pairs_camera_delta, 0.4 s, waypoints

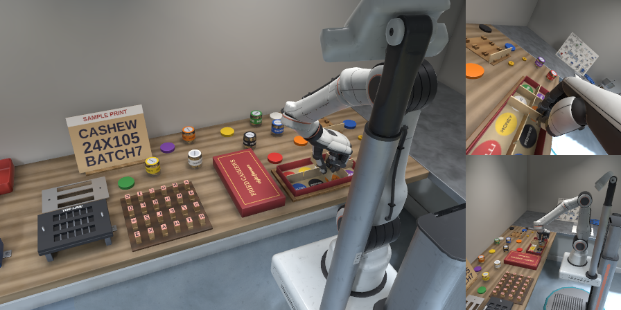R 318 45 1343, 5 79 62, 94 -24 23, 0, tips 21 57 176, 33 75 178, 9 76 177, -14 60 79, -31 59 72. Camera 914, 1 -79 -61

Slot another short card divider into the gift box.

position x=+0 y=+5 z=+1 rotation rx=+0.6 ry=-0.2 rz=+0.2 thumb thumb_x=+3 thumb_y=+23 thumb_z=-9 index index_x=-3 index_y=-13 index_z=-5 middle middle_x=-1 middle_y=-10 middle_z=-5 ring ring_x=+0 ring_y=+0 ring_z=+0 little little_x=+1 little_y=+0 little_z=+1
